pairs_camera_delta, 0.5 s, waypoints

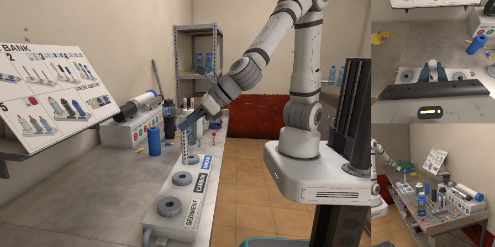R -5 5 635, -73 61 30, 12 -31 94, 18. Base. Camera 413, -3 -95 -30

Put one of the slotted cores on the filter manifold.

position x=-31 y=+54 z=-112 rotation rx=-1.0 ry=-17.0 rz=-5.4 grip=-18 | base forward=+0 left=+0 turn_left=+0.0
